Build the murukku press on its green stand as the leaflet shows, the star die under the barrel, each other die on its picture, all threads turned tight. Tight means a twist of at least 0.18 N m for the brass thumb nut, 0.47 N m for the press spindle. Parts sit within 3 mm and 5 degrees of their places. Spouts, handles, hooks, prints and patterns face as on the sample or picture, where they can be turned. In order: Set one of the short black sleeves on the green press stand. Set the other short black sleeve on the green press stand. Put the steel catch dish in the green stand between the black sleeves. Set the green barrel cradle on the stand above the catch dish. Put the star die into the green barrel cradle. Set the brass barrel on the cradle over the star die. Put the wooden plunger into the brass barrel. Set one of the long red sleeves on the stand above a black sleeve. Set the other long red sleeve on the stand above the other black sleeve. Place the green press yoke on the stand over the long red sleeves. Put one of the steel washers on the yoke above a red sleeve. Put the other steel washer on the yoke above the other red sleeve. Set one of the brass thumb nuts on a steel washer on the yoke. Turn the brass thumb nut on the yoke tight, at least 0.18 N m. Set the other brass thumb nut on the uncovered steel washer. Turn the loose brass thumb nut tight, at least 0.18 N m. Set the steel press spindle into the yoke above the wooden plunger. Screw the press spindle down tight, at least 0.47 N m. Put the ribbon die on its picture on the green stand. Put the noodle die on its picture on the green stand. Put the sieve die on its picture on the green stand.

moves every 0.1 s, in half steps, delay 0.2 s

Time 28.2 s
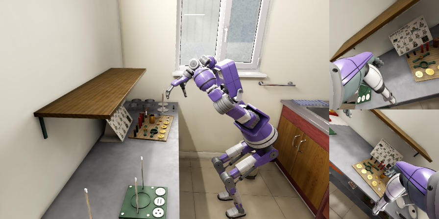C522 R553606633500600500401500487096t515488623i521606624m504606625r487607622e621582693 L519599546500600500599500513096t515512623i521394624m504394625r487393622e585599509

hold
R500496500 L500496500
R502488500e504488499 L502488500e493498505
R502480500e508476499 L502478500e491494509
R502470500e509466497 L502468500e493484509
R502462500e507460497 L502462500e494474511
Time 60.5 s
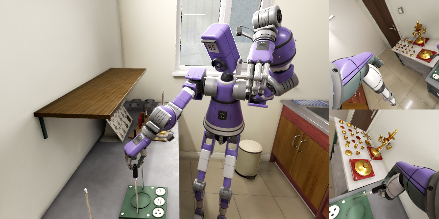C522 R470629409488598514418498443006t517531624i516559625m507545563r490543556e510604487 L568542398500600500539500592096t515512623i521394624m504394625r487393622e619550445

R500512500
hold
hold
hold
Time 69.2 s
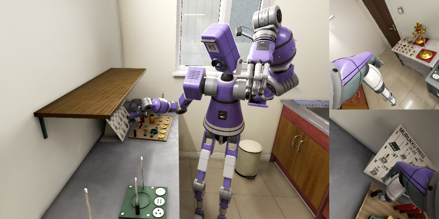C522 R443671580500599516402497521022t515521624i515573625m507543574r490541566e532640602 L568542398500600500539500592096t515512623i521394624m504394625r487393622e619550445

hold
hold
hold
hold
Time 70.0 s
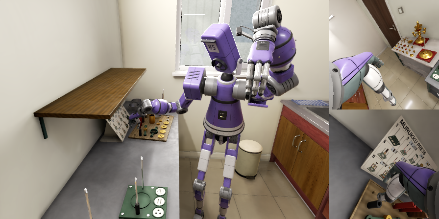C522 R443673582501598518403497522022t515521624i515573625m507543574r490541566e532640602 L568542398500600500539500592096t515512623i521394624m504394625r487393622e619550445

R532486510498508499500
R543500512500510500500
R537512510500510500500
R523520506500506500500
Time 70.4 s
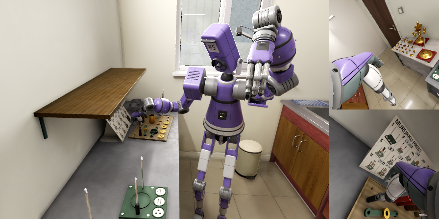C522 R450671584502598517404497528022t515521624i515573625m507543574r490541566e538641603 L568542398500600500539500592096t515512623i521394624m504394625r487393622e619550445

R508514503
R502506501
hold
hold
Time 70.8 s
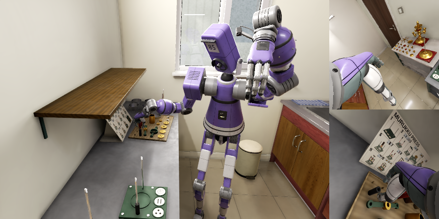C522 R453673585502598517405497530022t515521624i515573625m507543574r490541566e541642603 L568542398500600500539500592096t515512623i521394624m504394625r487393622e619550445

R500512500e501498503
R500524500
R500528500
R500528500
R500524500
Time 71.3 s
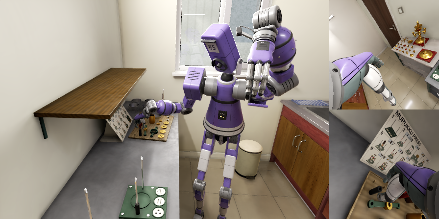C522 R453678585502598517405497530022t515521624i515573625m507543574r490541566e542642602 L568542398500600500539500592096t515512623i521394624m504394625r487393622e619550445

R500516500
hold
hold
Rt500502500i500497500
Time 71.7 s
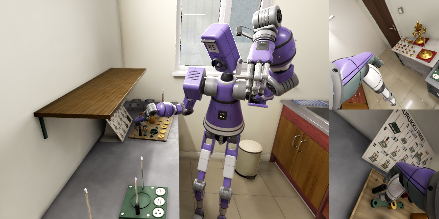C522 R453681585502598517405497530022t515521624i515573625m507543574r490541566e543643601 L568542398500600500539500592096t515512623i521394624m504394625r487393622e619550445

Rt500504500i500495500
Rt500504500i500495500
Rt500504500i500495500
Rt500503500i500495500
Rt500503500i500495500
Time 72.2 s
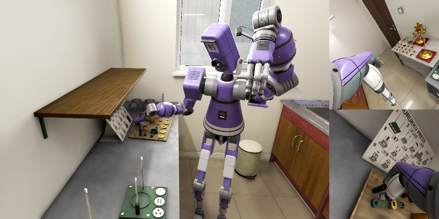C522 R453681585502598517405497530016t515525624i515568625m507543574r490541566e543643601 L568542398500600500539500592096t515512623i521394624m504394625r487393622e619550445

Rt500503500i500495500
Rt499503500i500495500
Rt499504500i500494500
Rt500504500
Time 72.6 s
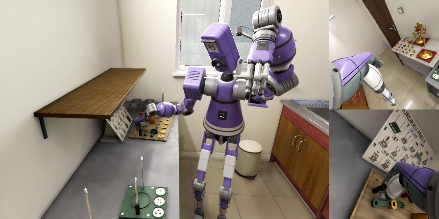C522 R453681585502598517405497530009t515528624i516562626m507543574r490541566e543643601 L568542398500600500539500592096t515512623i521394624m504394625r487393622e619550445

Rt501505499i501494498
Rt502511496i502488495m500500497r500500497
R500502500t502517494i503483493
Ri503485494m500500497r500500497
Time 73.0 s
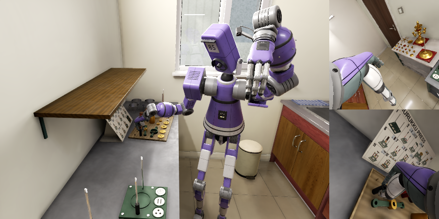C522 R453681585502598517405497530007t515529624i516559625m507543573r490541565e543643601 L568542398500600500539500592096t515512623i521394624m504394625r487393622e619550445

Rt501517495i503484494m500500497r500500497
Rm500500497
Rm500500497r500500497
R500498500
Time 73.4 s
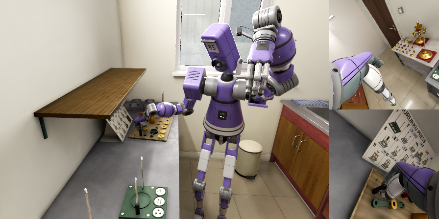C522 R453681585502598517405497530006t515530624i516558625m507543569r490541561e543643601 L568542398500600500539500592096t515512623i521394624m504394625r487393622e619550445

R500484500t502517495m500500497r500501497
R500468500
R501458496m500500497r500501498
R499456487500498500500
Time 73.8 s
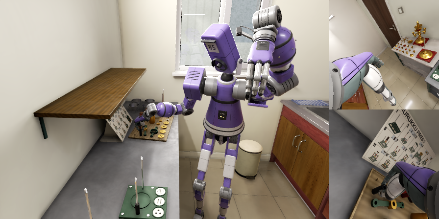C522 R453678585502598517405497530006t515530624i516558625m507544566r490541558e542642602 L568542398500600500539500592096t515512623i521394624m504394625r487393622e619550445

R495454468499490497500m500501498r500501499
R491454446499484497500
R490452426499480497500e445492496
R488450410498474496500
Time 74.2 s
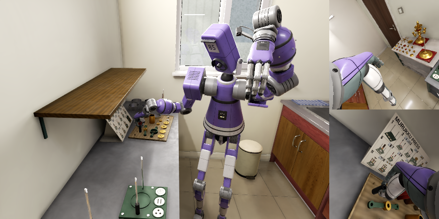C522 R452669580502599517403498526006t515530624i516558625m507544563r490542556e536641603 L568542398500600500539500592096t515512623i521394624m504394625r487393622e619550445

R489452406498472496500
R489452401498472496500
R490458400498472496500
R495462400499472497500
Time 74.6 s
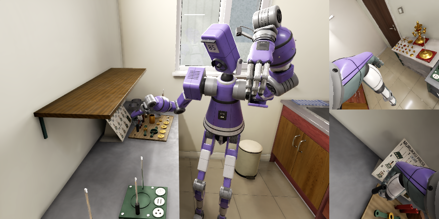C522 R450658560501599516400500506006t515530624i516558625m507545563r490543556e521639599 L568542398500600500539500592096t515512623i521394624m504394625r487393622e619550445

R500468399498472499500
R503470396498470499500t503517495e435480461
R510470396499470502500e437478460
R513466398498470503500e441478455
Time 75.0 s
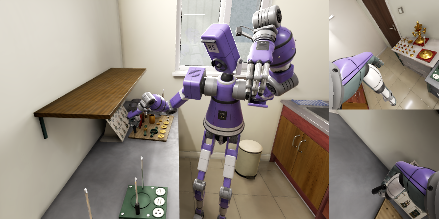C522 R449651537499599516401502485006t515530624i516558625m507545563r490543556e505636590 L568542398500600500539500592096t515512623i521394624m504394625r487393622e619550445

R515466402496472502500
R518462401496472502500
R522462399496470502500
R522464399496470502500
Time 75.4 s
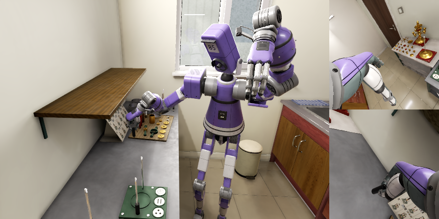C522 R452643515494599515407499463006t516530624i516559625m507545563r490543556e492630579 L568542398500600500539500592096t515512623i521394624m504394625r487393622e619550445

R524462400496470502500
R526462404496472502500
R527460402496474502500
R527456402494474501500
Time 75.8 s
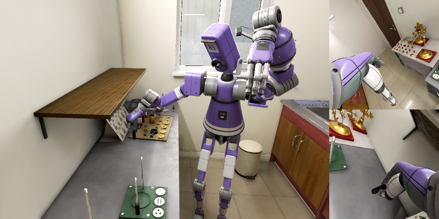C522 R457635493489599512417497444006t516530624i516559625m507545563r490543556e483624565 L568542398500600500539500592096t515512623i521394624m504394625r487393622e619550445

R529456404494474501500
R530458402496474502500
R534466400499476502500
R536476399500480500500
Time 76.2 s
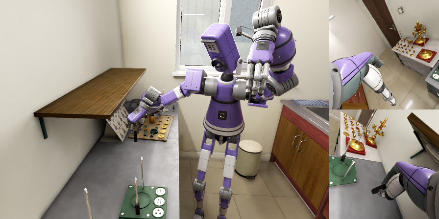C522 R462626472485599507430495429006t516530624i516559625m507545563r490543556e480620546 L568542398500600500539500592096t515512623i521394624m504394625r487393622e619550445

R536498406500484500500
R536516418503486499500
R526526443
R514526468500498500500
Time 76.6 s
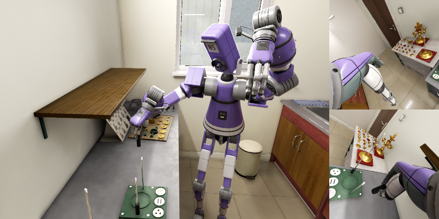C522 R470623451484598507441496420006t516530624i516559625m507545563r490543556e484619527 L568542398500600500539500592096t515512623i521394624m504394625r487393622e619550445

R506516487500498500500
hold
hold
hold
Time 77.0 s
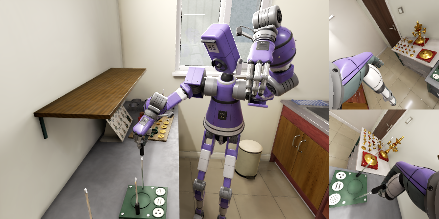C522 R473627445484598507443497418006t516530624i516559625m507545563r490543556e485620524 L568542398500600500539500592096t515512623i521394624m504394625r487393622e619550445

hold
hold
R499500502
hold
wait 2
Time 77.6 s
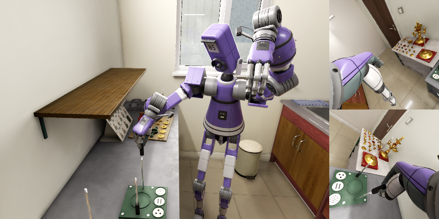C522 R473627445484598507443497418006t516530624i516559625m507545563r490543556e485620524 L568542398500600500539500592096t515512623i521394624m504394625r487393622e619550445

R498510499502500501500
R497518498
R498518496502500501500
R499514497
R500514500
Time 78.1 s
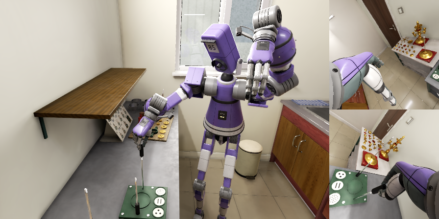C522 R473629445483598508443497418006t516530624i516559625m507545563r490543556e486621524 L568542398500600500539500592096t515512623i521394624m504394625r487393622e619550445

R499512502
hold
hold
hold
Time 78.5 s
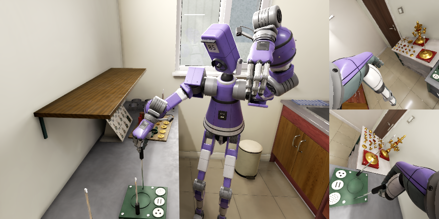C522 R472632445483598508443497418006t516530624i516559625m507545563r490543556e486622525 L568542398500600500539500592096t515512623i521394624m504394625r487393622e619550445

R497512501496506492500
R496526502490510483500
R495532504485512480500
R495532504481514478500
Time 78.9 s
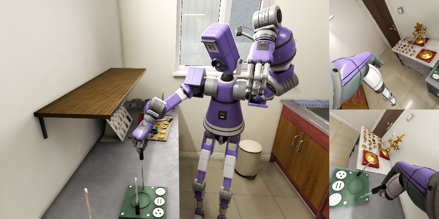C522 R472635445489599505440498420006t516530624i516559625m507545563r490543556e487624527 L568542398500600500539500592096t515512623i521394624m504394625r487393622e619550445

R495534504480516477500
R495534504478516475500
R497534505477516477500
R497536505477516480500
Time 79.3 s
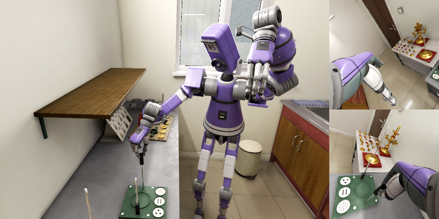C522 R472642445507599490431498428006t516530624i516558625m507545563r490543556e489630534 L568542398500600500539500592096t515512623i521394624m504394625r487393622e619550445

R497540505477514480500
R498542503477514480500
R498554503483512486500
R499566502488508492500
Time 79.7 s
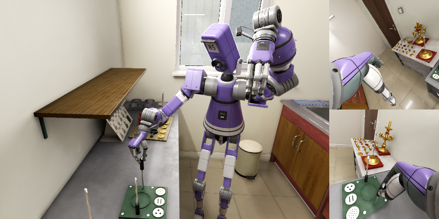C522 R472650445520594472422498437006t516530624i516558625m507545563r490543556e494638542 L568542398500600500539500592096t515512623i521394624m504394625r487393622e619550445

R499572502
R500572500
R498572499
R498568499
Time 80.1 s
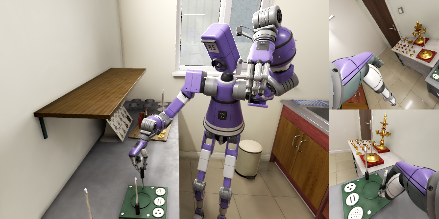C522 R472665445523591466420498440006t516530624i516558625m507545563r490543556e500644546 L568542398500600500539500592096t515512623i521394624m504394625r487393622e619550445

R500558500
R500542500
R500530500
R500518500
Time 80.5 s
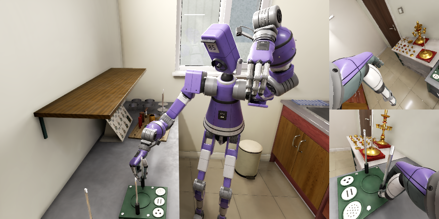C522 R472679445523592467420498440006t516530624i516558625m507545563r490543556e503646547 L568542398500600500539500592096t515512623i521394624m504394625r487393622e619550445

R498508499
hold
hold
Rt501513496i501489496
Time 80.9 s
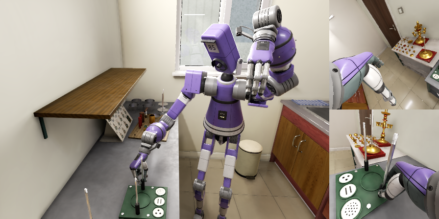C522 R471680445522592467420498440006t516530624i516558625m507545563r490543556e504647547 L568542398500600500539500592096t515512623i521394624m504394625r487393622e619550445

Rt500504499i500496499
Rt500499500i500501500
Rt500499500
Rt500499500i500502500
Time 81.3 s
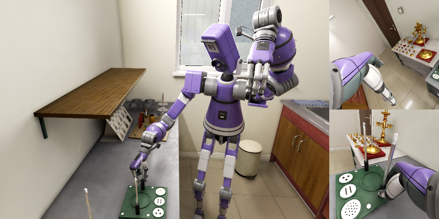C522 R471680445522591466420498440008t516528624i516559625m507545563r490543556e504647547 L568542398500600500539500592096t515512623i521394624m504394625r487393622e619550445

Rt500498500i500502500
Rt500495500i500507500m500500502r500499501
Rt500492500i500511500m500498504r500499505
Rt499495500i499509500m500499507r500498506
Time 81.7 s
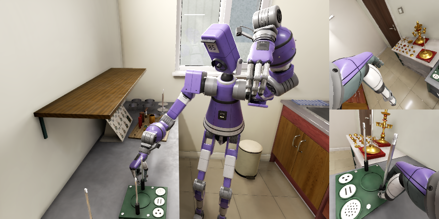C522 R471680445522591466420497440013t516525624i516563625m507544563r490542556e504647547 L568542398500600500539500592096t515512623i521394624m504394625r487393622e619550445

Rt499499500m499500506r500498506
Rm499501506r500499505
hold
hold
